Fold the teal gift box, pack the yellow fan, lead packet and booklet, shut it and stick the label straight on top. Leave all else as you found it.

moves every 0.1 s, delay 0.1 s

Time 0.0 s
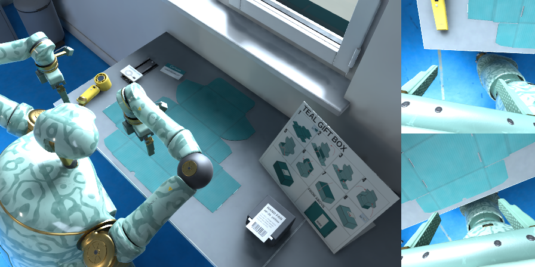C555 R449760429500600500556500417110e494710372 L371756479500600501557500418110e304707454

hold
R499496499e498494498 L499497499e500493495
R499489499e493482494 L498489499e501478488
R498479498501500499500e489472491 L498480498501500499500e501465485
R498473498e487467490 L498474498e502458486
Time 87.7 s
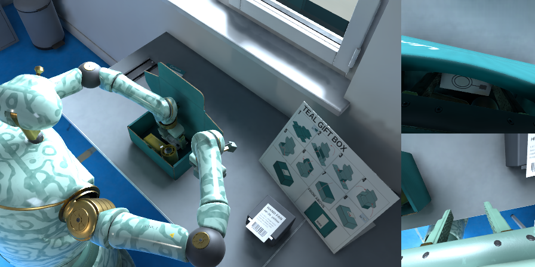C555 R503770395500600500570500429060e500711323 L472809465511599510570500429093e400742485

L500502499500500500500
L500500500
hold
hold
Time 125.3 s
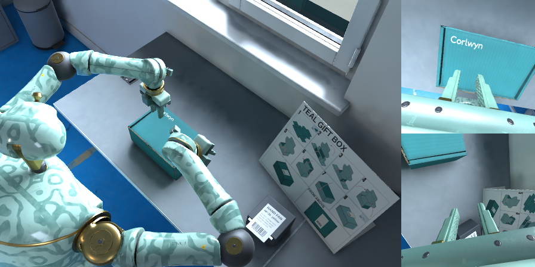C555 R507757408539583540560445558036e517722322 L458772469500600500570500429030e386717472

R544504448507501491500
R541507448508500491500
R538510446509500491500
R533515445510500490500e442505434
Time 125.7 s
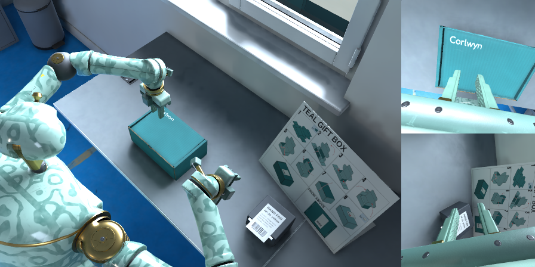C555 R525759386549573548552431551036e506728289 L458772469500600500570500429030e386717472

R529519445510500490500e438507443
R519527447512500488500e435513453
R508534451513501488500e436521463
R492538466511500490500e446532476
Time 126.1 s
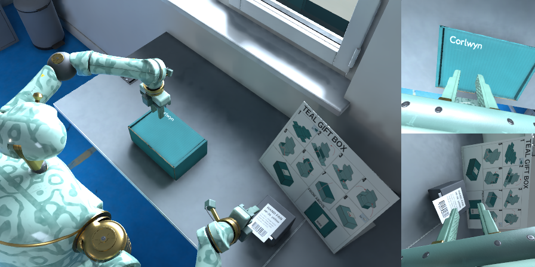C555 R538767363559557557540418540036e481731264 L458772469500600500570500429030e386717473

R483539482508500492500
R484530496
R491520501
R497510502500499500500
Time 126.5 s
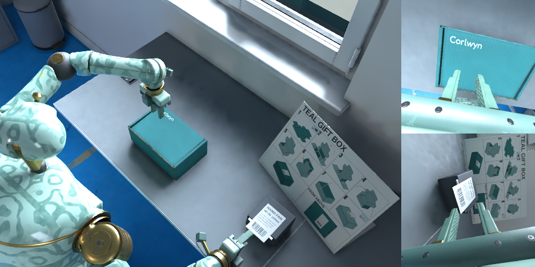C555 R533782354565542563530409529036e462746258 L458772469500600500570500429030e386717473

R499504500
hold
hold
hold
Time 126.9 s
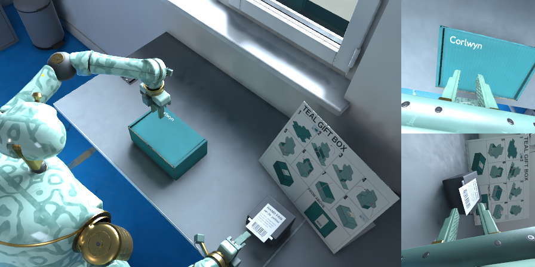C555 R532785354565542564530409530036e462747258 L458772469500600500570500429030e386717473

hold
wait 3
R509505505500501500500
R518511510500502500500
R522513515
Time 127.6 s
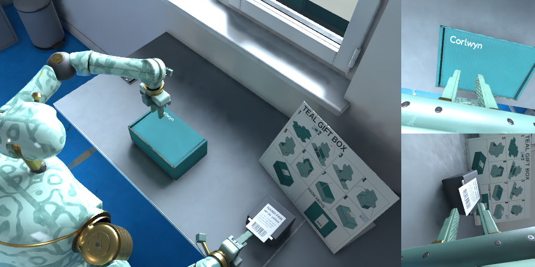C555 R535787356565542563530409529036e463748258 L458771469500600500570500429030e386717473

R520512517e524515515
R515509514e519512513
R510506510e513506508
hold
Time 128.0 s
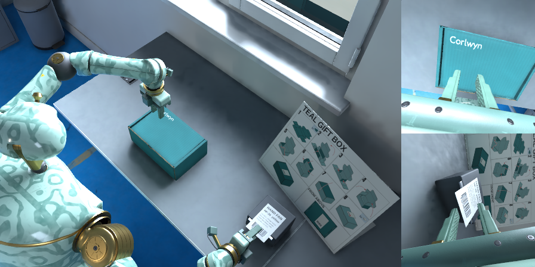C555 R543792362566542562531409529036e473754264 L458772469500600500570500429030e386717473

R501500501
L499500500
R500500500500500500464
hold
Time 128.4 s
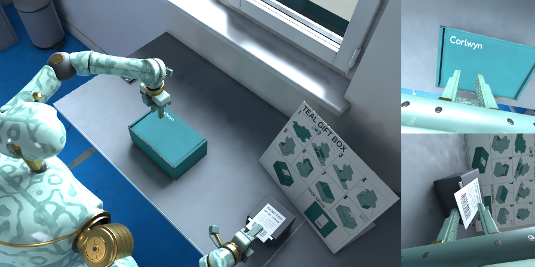C555 R543792363566542562531409529036e475754265 L458772469500600500570500429030e386717473

hold
hold
hold
hold
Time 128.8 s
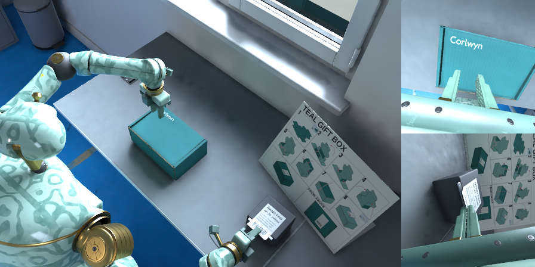C555 R544792363566541563530409529000e475755266 L458772469500600500570500429030e386717473

R500496500
R500490501
R501484502
R502481503
R504477503
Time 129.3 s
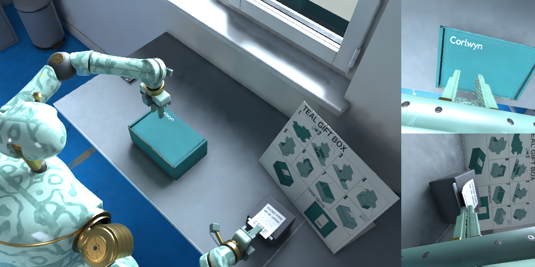C555 R544788364566542562531409529000e476752265 L458772469500600500570500429030e386717473

R504474503
R502471503e506487501
R500470504e504490499
R496476512e510495505
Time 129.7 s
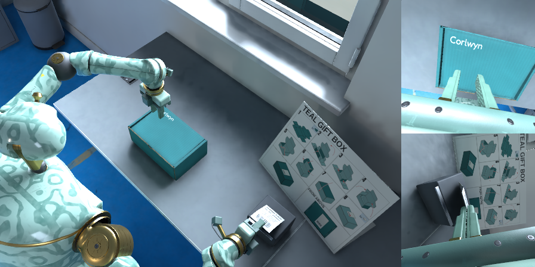C555 R545778365566542562531409529000e479746265 L458772469500600500570500429030e386717473

R490485525501500499500e520497513
R485490538e534488522
R480493546502500498500e545476533
R476496550502500498500e551468545
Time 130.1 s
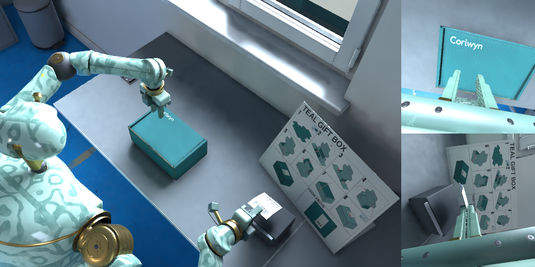C555 R542770374566541563530409528000e488743270 L458772469500600500570500429030e386717473

R475497551502500498500e550469555
R473497551502500498500e544476562
R472497550502500498500e537487567
R469498550502500499500e530493571
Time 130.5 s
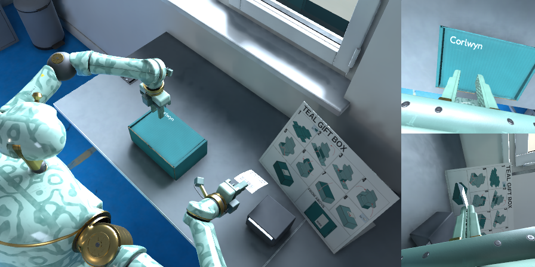C555 R532769396567537564527407526000e508730292 L458772469500600500570500429030e386717473

R468496548502500498500e523493572
R467495546502499498500e514495572
R465495544502499497500e507500570
R462495541502500497500e501505569
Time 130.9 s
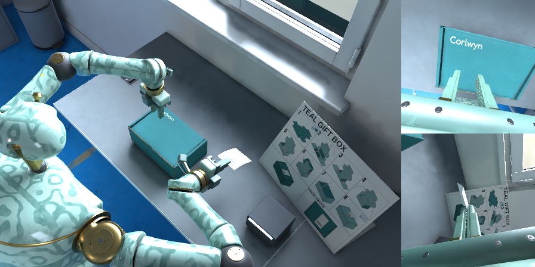C555 R519768416568534565524406523000e517728322 L458772469500600500570500429030e386717473

R459495539503500497500e495509568
R455495535503499497500e489513564
R453496531503499496500e484518560
R450497526504499496500e478525556
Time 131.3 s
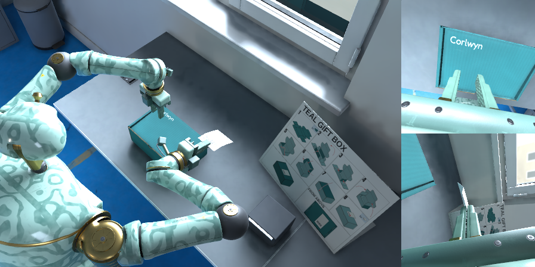C555 R502766433569529567521404520000e516731350 L458772469500600500570500429030e386717473

R447500521504499496500e473533552
R446504518504500496500e468542546
R448508516504500496500e464548538
R454513514e464544529
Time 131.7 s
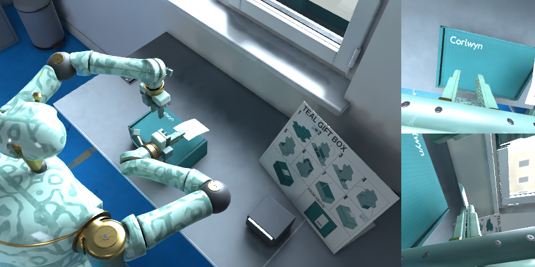C555 R480767443570522568516402515000e505745372 L458772469500600500570500429030e386717473

R463517512502499498500e468538520
R477516508e478526510
R488513504501500499500
R495506501
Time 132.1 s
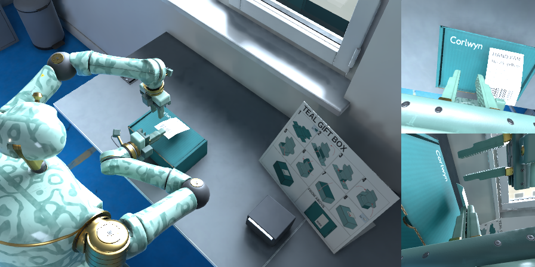C555 R465773448570518569513402513000e492761381 L458772469500600500570500429030e386717473

hold
hold
hold
R500500499
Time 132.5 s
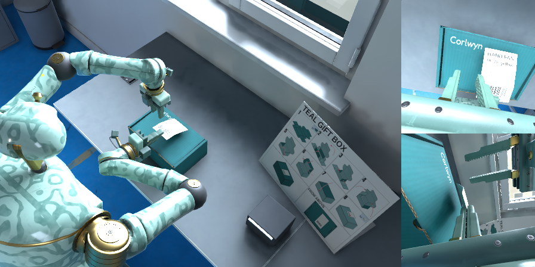C555 R463775448570517569513402512000e490762381 L458772469500600500570500429030e386717473

L501500499
R501503498 L509502496
R502506496e501506495 L518505493
R502509496e500509494 L527509490
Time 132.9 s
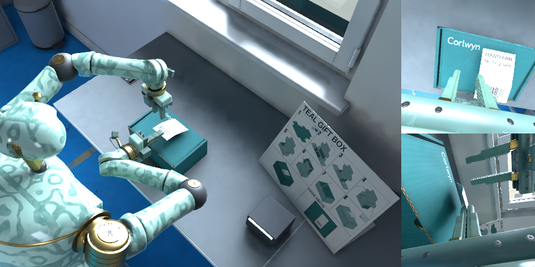C555 R464776448570517569512402512000e491762381 L460772468500600500570500429030e387718472

R500511498e498509495 L532513488
R498513498e496511495 L532520488
R496514497e495513495 L527525490
R496514496 L518525494
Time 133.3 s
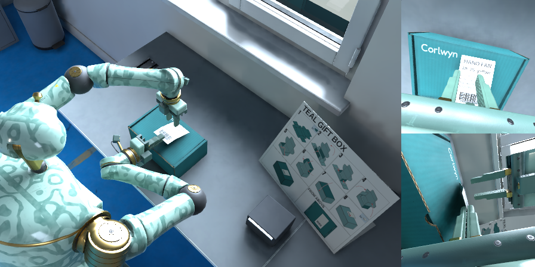C555 R464781447571517569512402512000e490766378 L473779464500600500570500429030e400722463

R497512497 L510520497
R498507498 L504517499
L501515499
L499509499
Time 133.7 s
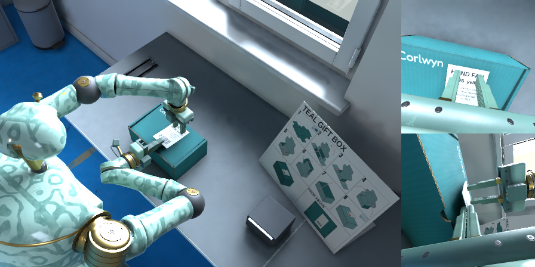C555 R463785446570517569512402512000e489770377 L477788463500600500570500429030e405729457

R499499500500500500514
R499496500
R499493499
R497493496
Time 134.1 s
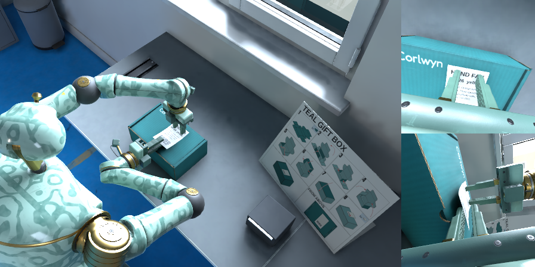C555 R463784446570517569512402512014e489770377 L477788463501600501570500429030e405729458

R496494491 L499505499
R503494477e502521476 L497499497
R515494463499500501500e511524458 L493493494
R528495459493501508500e518517449 L485492486
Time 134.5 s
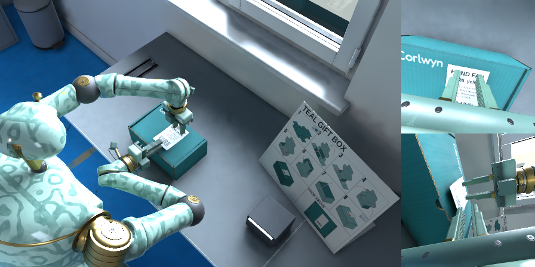C555 R463782439570518569513402513014e489774373 L477788462500600501570500428030e405729458

R537495465486501515540e522505451 L479495480
R541496476481500519540e525493460 L483506485
R542497481479500521540e525484470 L492513493
R540493478477500523540e526475474 L498511498499499501500
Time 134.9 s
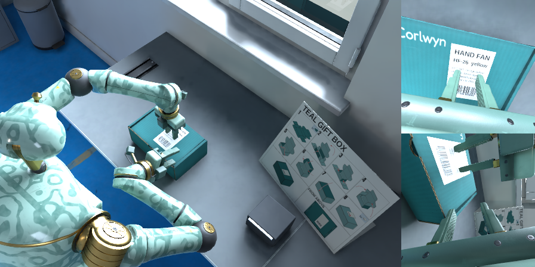C555 R478780426563547562534412533055e498777353 L470788456501600501570500428030e399726464

R537488470477500522540e533457473 L498505501
R531492465478500520528e532452471 L496498499
R524490469482501517500 L493491495
R516491478486501513500 L485490487
